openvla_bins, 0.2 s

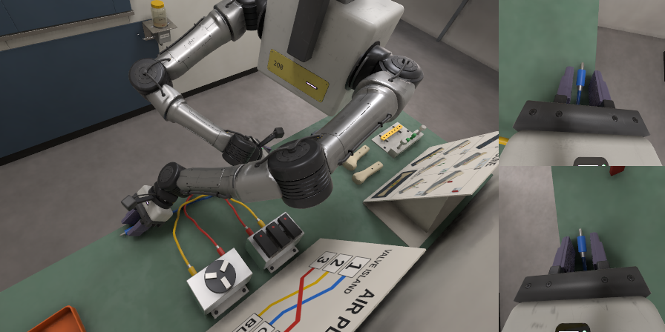R 66 -32 900, 54 5 84, 59 69 -42, 28. L -301 155 709, -71 69 15, -58 -69 43, 28. Base. Camera 714, 11 -59 -80

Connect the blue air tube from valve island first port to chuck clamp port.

128 128 128 128 128 128 0 128 129 128 128 128 128 1 128 128 128
